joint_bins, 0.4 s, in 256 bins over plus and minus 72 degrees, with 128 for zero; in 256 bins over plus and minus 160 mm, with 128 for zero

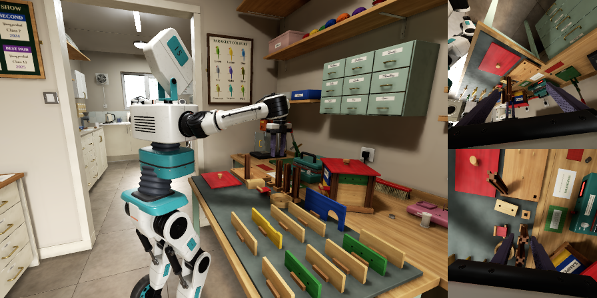R joints 127 67 -123 94 -76 91 -36, 448 -419 997, 0 1 -100, 85 -52 0, 46. L joints 127 59 -119 104 141 -54 -48, 478 137 1095, 17 -71 -68, 97 23 0, 128. Torso joints 348. Base. Camera -558 -839 1240, 77 60 -20, 62 -79 0

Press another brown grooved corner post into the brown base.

126 130 128 126 127 128 125 91 128 128 128 128 128 128 128 255 128 128 128 128
